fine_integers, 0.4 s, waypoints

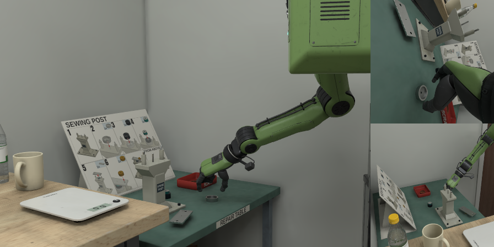R 361 -445 824, 12 -48 -87, 98 22 2, 38, tips 15 10 124, 15 83 126, 6 44 74, -10 40 66. Base. Camera 161 1093 1265, 18 -97 -14, -98 -18 -2
36055,-44452,82371,16854,20971,-4324,3823,1503,1014,12446,1489,8296,12565,610,4377,7397,-983,4037,6573,0,0,0

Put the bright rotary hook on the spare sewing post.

35969,-44663,80567,16865,20950,-4331,3135,1503,1514,12446,1489,7896,12565,611,4379,7408,-982,4037,6583,-5,-1,0
